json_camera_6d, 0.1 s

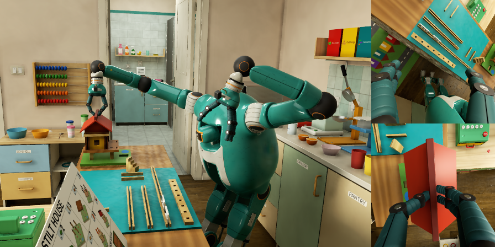R -453 -54 1702, -2 100 -1, -98 -2 -20, 8, tips 0 -13 145, 12 12 146, -12 12 146. L 103 13 1187, -41 89 22, -64 -45 62, 126, tips 0 75 145, 12 -73 147, -12 -73 147. Base. Camera 578, 3 -98 -21
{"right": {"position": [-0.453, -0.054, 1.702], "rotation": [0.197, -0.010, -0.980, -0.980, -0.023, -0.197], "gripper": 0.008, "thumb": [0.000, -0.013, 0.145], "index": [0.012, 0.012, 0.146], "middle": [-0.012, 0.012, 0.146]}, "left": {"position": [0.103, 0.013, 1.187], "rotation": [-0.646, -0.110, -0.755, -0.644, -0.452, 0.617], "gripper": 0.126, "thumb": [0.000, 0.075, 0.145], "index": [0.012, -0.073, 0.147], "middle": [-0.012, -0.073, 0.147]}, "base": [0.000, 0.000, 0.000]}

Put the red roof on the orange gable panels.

{"right": {"position": [-0.453, -0.049, 1.703], "rotation": [0.199, -0.019, -0.980, -0.980, -0.030, -0.198], "gripper": 0.000, "thumb": [0.000, 0.010, 0.133], "index": [0.012, -0.005, 0.138], "middle": [-0.012, -0.006, 0.138]}, "left": {"position": [0.103, 0.013, 1.187], "rotation": [-0.646, -0.110, -0.755, -0.644, -0.453, 0.617], "gripper": 0.126, "thumb": [0.000, 0.075, 0.145], "index": [0.012, -0.074, 0.147], "middle": [-0.012, -0.074, 0.147]}, "base": [0.000, 0.000, 0.000]}
